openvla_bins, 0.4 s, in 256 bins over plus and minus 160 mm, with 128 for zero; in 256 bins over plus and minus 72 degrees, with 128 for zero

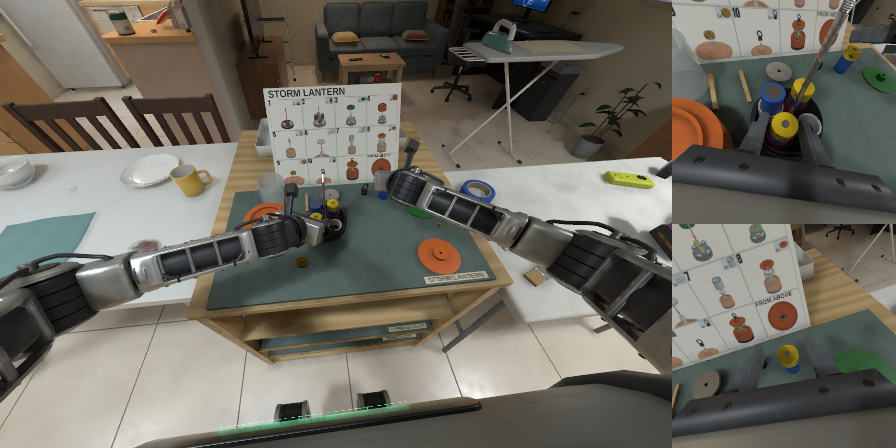R 154 -139 655, 2 -32 95, 100 1 -1, 57. L -53 -12 602, 32 -18 93, 92 31 -25, 42. Base. Head -6 51. Camera 1327, 0 -63 -78

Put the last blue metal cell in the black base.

128 137 149 128 128 128 109 126 125 117 128 128 128 109 128 128 128 128 128
